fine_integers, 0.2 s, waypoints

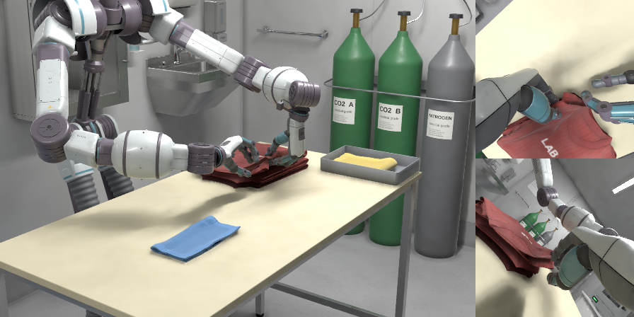R 680 -9 100, 22 69 -69, -18 72 67, 31, tips 21 32 153, 30 83 154, 6 84 155. L 700 100 102, -79 1 -61, -61 1 79, 1, tips 21 -44 155, 30 -67 156, 5 -64 156. Base. Camera 1875 -1728 764, -56 78 -29, 81 58 0
68011,-884,10017,-1259,26564,10671,3066,2123,3243,15295,2976,8330,15431,578,8367,15496,69981,10050,10249,16633,-16832,-8271,98,2143,-4394,15459,3009,-6687,15577,476,-6378,15616,0,0,0

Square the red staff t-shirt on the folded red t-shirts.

66488,333,9678,-1728,26078,11110,3027,2135,3290,15333,2977,8334,15434,580,8369,15501,69983,10051,10263,16633,-16830,-8278,0,2344,-6695,14666,2919,-5291,15056,597,-5569,15226,-5,-1,0
